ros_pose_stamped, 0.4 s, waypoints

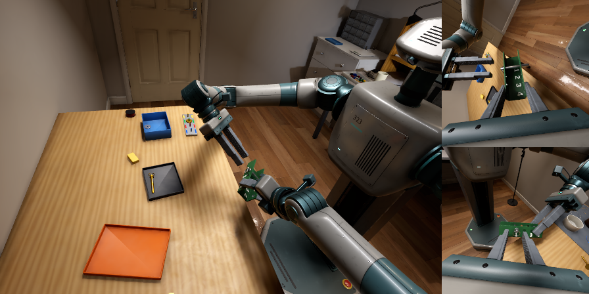R 481 -145 984, -46 59 -66, 74 67 9, 38. L 490 -47 939, 1 -77 -64, -56 53 -64, 50. Camera 815 354 1520, -35 -68 -64, -92 37 10
right_pose: {position: {x: 0.4805, y: -0.1453, z: 0.9838}, orientation: {x: -0.350, y: -0.840, z: -0.204, w: 0.361}}
right_gripper: {position: 0.0376}
left_pose: {position: {x: 0.4904, y: -0.0469, z: 0.9392}, orientation: {x: 0.265, y: -0.866, z: 0.406, w: 0.120}}
left_gripper: {position: 0.0500}

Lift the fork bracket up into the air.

right_pose: {position: {x: 0.4750, y: -0.1379, z: 0.9757}, orientation: {x: -0.351, y: -0.840, z: -0.204, w: 0.360}}
left_pose: {position: {x: 0.4876, y: -0.0420, z: 0.9446}, orientation: {x: 0.209, y: -0.884, z: 0.402, w: 0.119}}
left_gripper: {position: 0.0397}
